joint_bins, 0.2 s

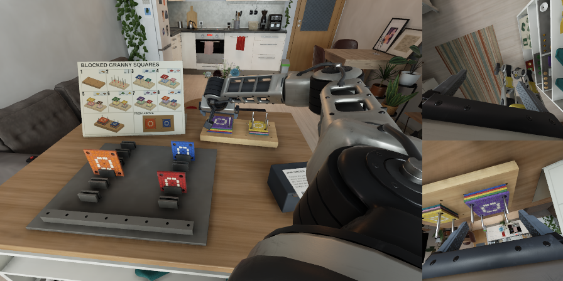R joints 97 80 -109 84 -133 63 82, 476 -643 105, 35 -61 -71, 88 47 3, 110. L joints 115 83 -85 127 -68 112 -132, 290 330 241, 0 0 -100, 0 -100 0, 110. Torso joints 406. Base. Head -53 34. Camera 93 -71 448, 49 -66 -56, -80 -60 0

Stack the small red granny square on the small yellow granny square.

139 134 135 153 126 154 88 255 128 128 128 128 128 128 128 255 128 128 128 128 128 128
